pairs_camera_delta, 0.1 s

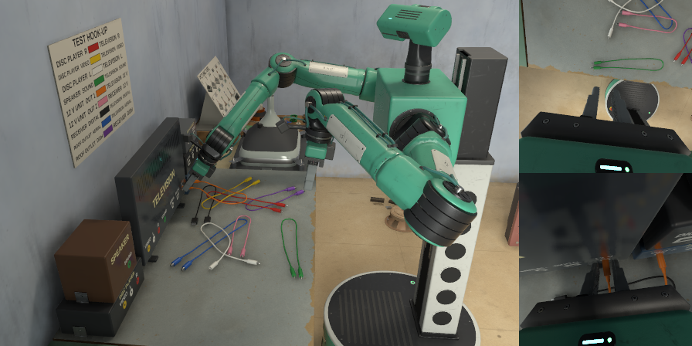R -246 42 1587, -57 71 42, 12 -44 89, 22. L 124 23 1169, -13 88 46, 15 -44 88, 22. Base. Camera 809, -2 -90 -44

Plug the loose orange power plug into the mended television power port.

R: position x=+12 y=-13 z=-5 rotation rx=+0.0 ry=+0.1 rz=-0.2 | L: position x=-13 y=-5 z=+45 rotation rx=+0.6 ry=+7.4 rz=+5.5 grip=+1 | base forward=+0 left=+0 turn_left=+0.0
